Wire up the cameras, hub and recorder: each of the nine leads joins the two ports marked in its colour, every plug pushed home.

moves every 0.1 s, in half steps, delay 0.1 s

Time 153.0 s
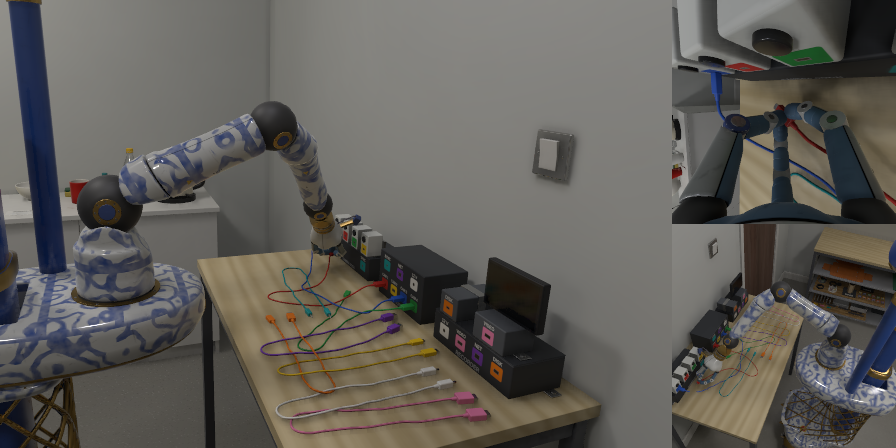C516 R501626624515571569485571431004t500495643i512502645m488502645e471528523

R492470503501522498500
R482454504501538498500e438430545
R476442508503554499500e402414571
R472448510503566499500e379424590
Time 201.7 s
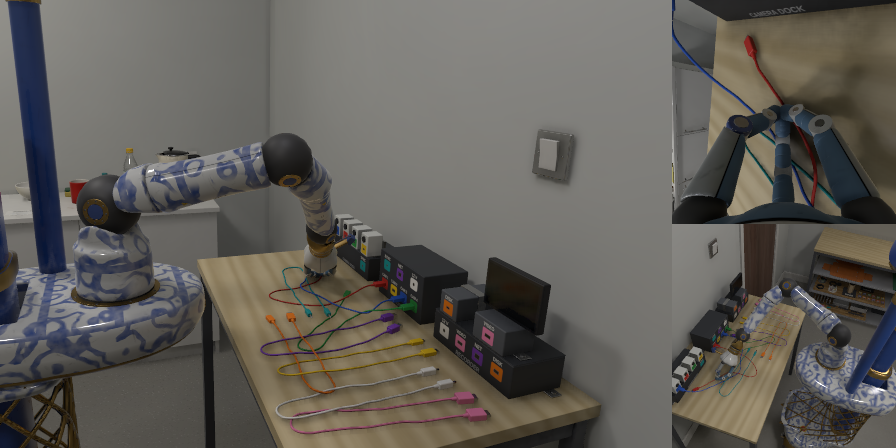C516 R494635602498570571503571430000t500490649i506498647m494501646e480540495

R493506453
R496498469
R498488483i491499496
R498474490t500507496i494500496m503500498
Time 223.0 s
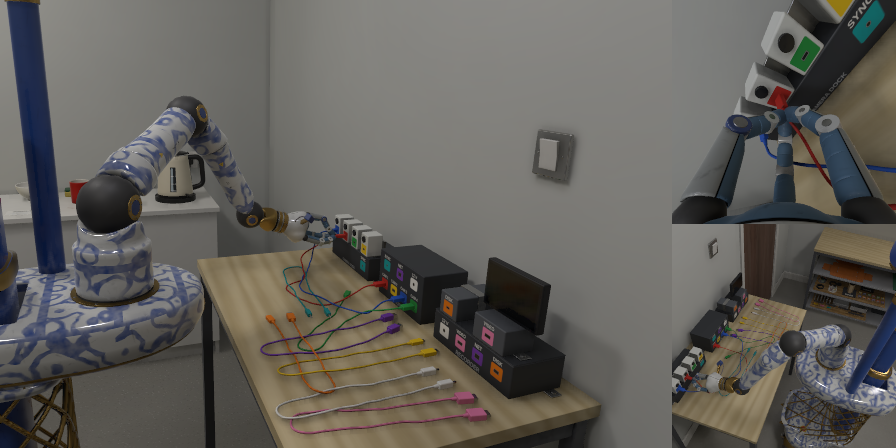C516 R499618631587532538470595487000t500495644i508504647m495505647e415530572

R492498494t500484502i512508500m487507499e511490492
R485496494i512508500m487508499
R480490492i507504500m492505500
R479476489m497502500
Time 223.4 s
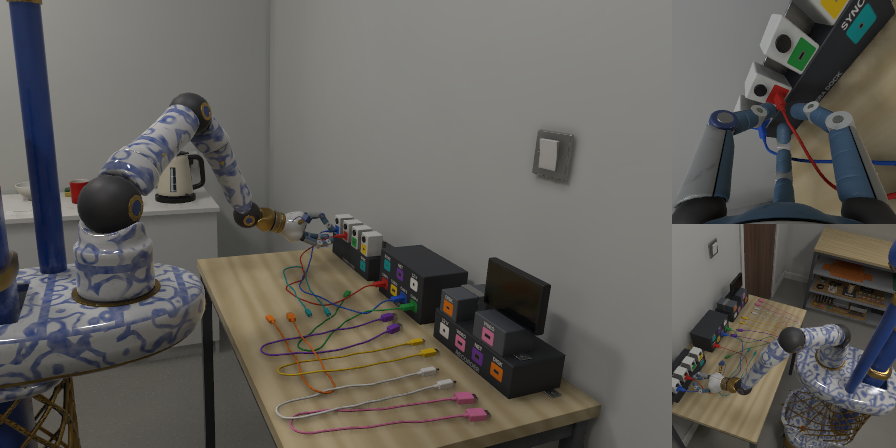C516 R497618630587533538470595487027t500478647i518511646m482511646e416527570

R478466486499502502500
R485468481498508504500
R496474473499520506500
R504476450497538510500
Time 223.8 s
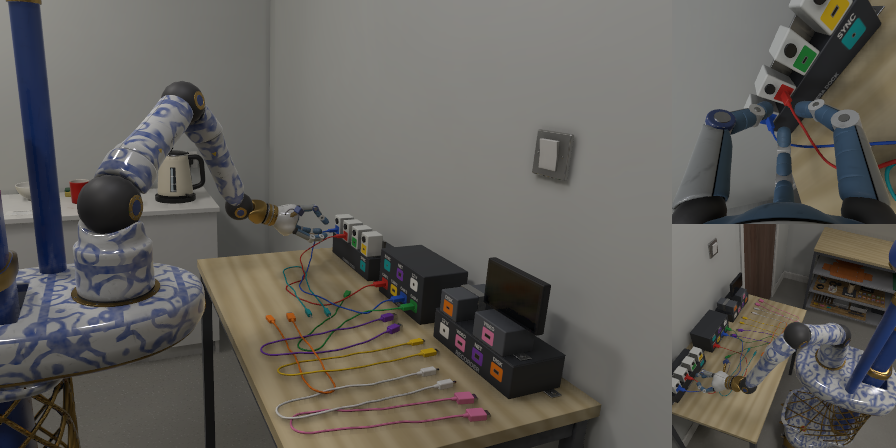C516 R493612627587534536469594488030t500477647i520511646m480512646e414521568

R504476428497556514500
R503484411500568518500
R504494403501574521500
R505500399502576522500
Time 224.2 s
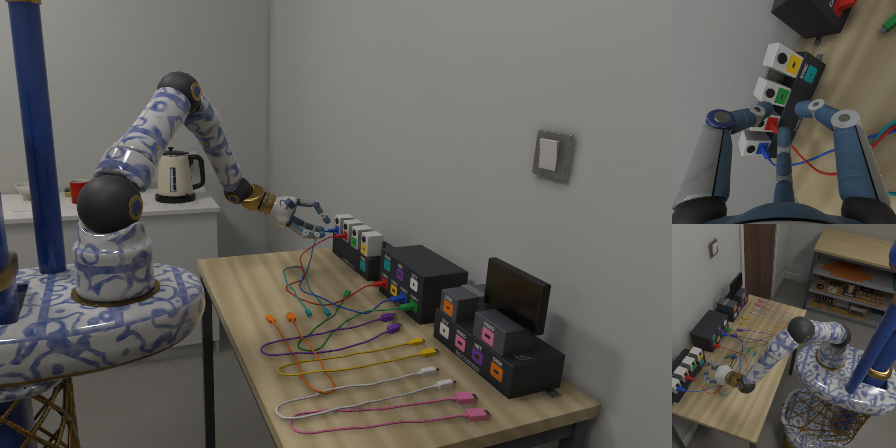C516 R494607611591542501458591501030t500477647i520511646m480512646e414516564

R506500397505578521500
R509500396508578520500
R508500398510576519500
R510508404510570514500
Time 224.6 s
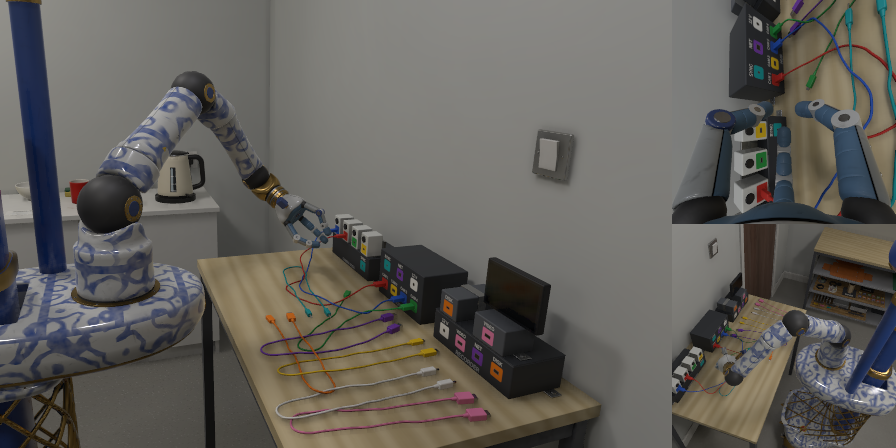C516 R495607588571556456453583530030t500477647i520511646m480512646e423516561

R508520412511562513500
R507538427511552510500
R506552440508544506500
R506558449507538504500
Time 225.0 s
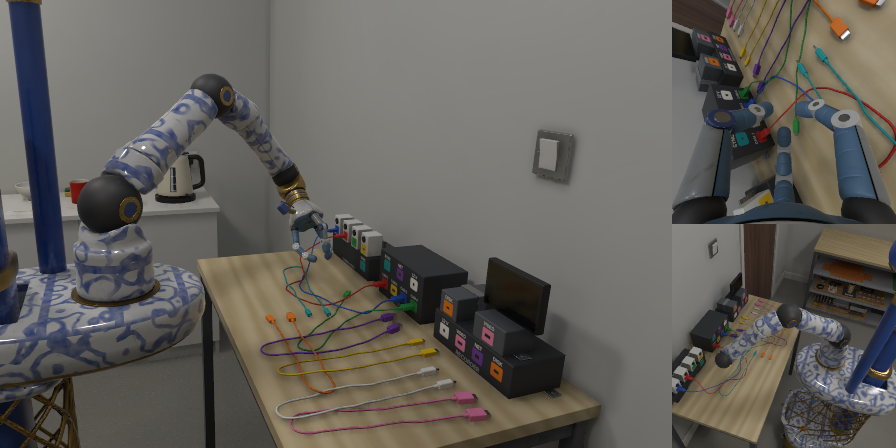C516 R495614567536566435467575558030t500477647i520511646m480512646e437520557

R505554455507532504500
R504540466507522504500
R502526479504514500500
R499512488
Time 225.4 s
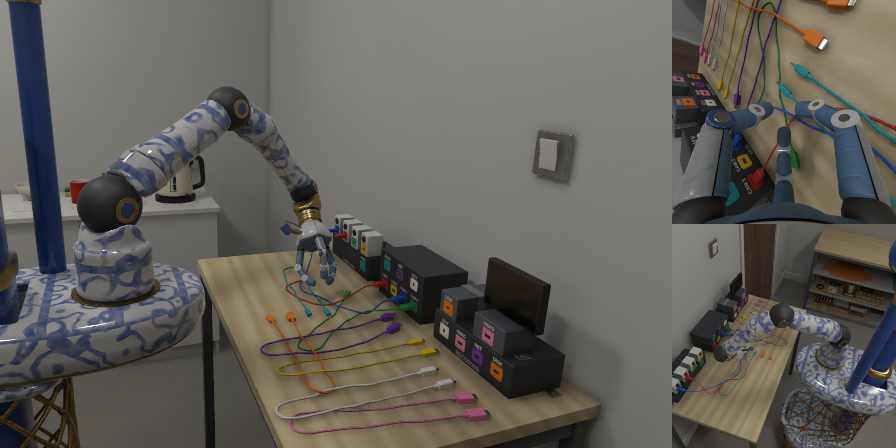C516 R496624558521570432479571567030t500477647i520511646m480512646e443524556

R499504497502502501500
hold
hold
R504506484500496500500
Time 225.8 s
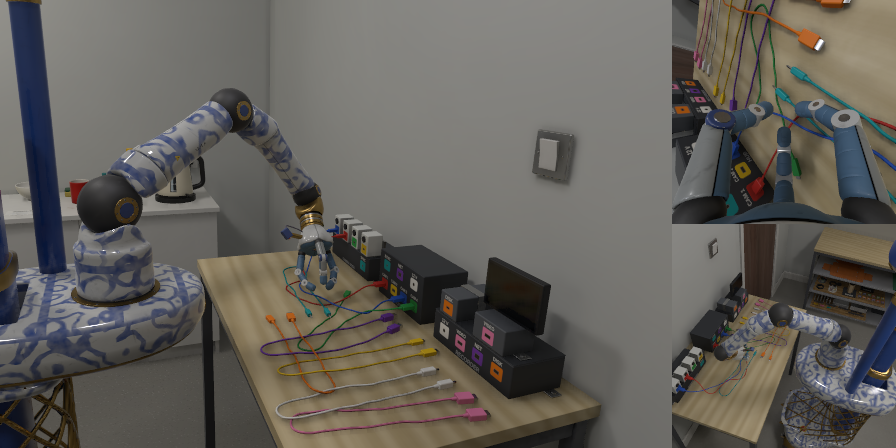C516 R496625557519571432480571568030t500477647i520511646m480512646e443524556

R509514466500490500500
R512522452500488500500
R514528447500486500500
R511530461
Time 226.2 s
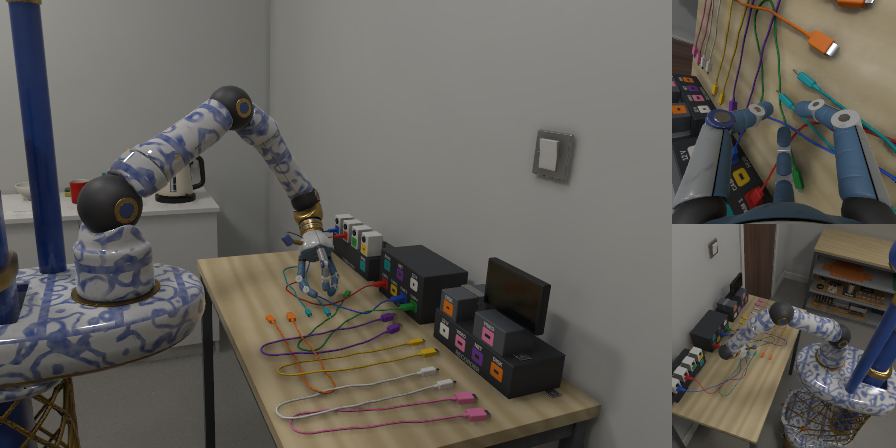C516 R498628551523571433476571567030t500477647i520511646m480512646e444523554

R505528482500496500500
R500520496
R499510497
Ri499500501
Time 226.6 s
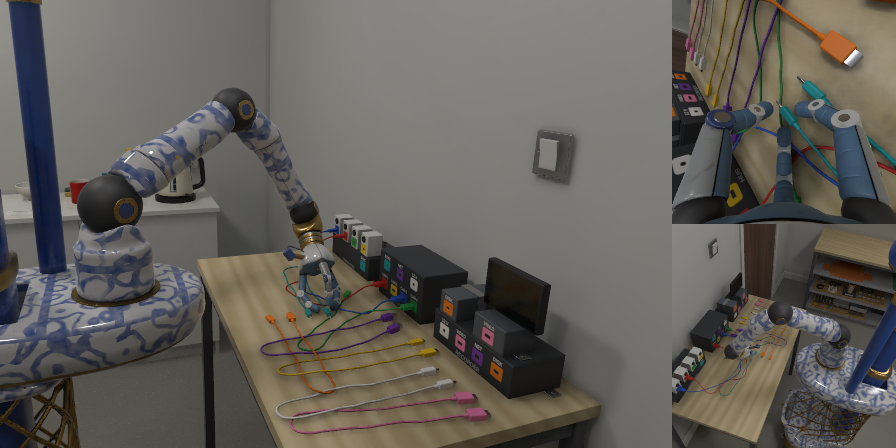C516 R499634546526571434473571566030t500477647i520511646m480511646e445524554

R500502500
Rm501500501
Rm501501501
R501502498i500501500
R503504499500494500500
R504506497500490500500t500503500i497499500m504499500
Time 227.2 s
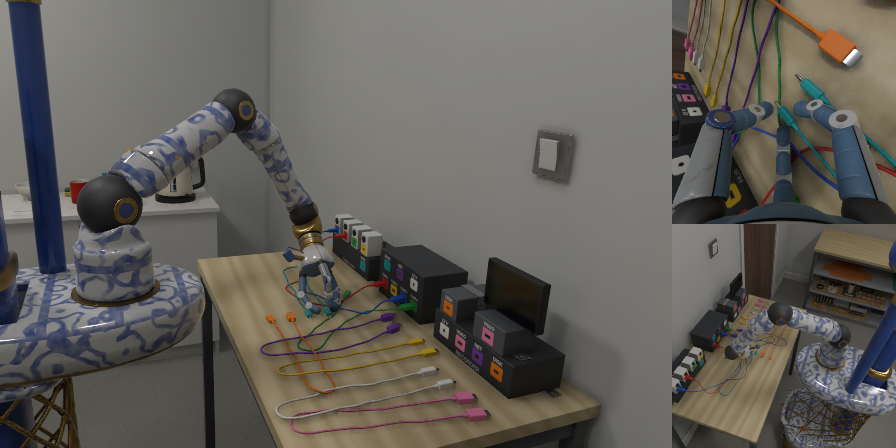C516 R499635546526571435473570566029t500477647i519510647m480510647e445524554

R504506497t500509500i492497500m508497500
R501506498i494498500m506498500
R501506498t500505498i494498498m506498498
Rt500509496i488495494m513494494
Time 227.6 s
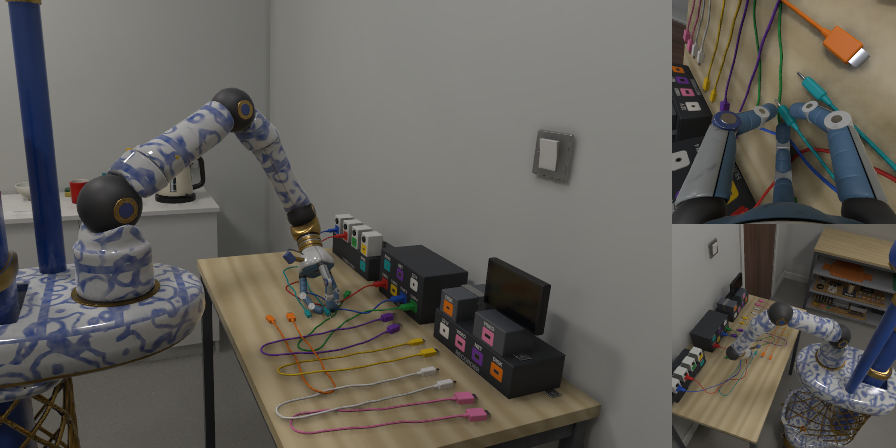C516 R500635546529571436470570565015t500484647i514507646m486506647e445524555

R501504498t500513493i482491490m518491490
Rt500512494
Rm516494491
Rt500506497
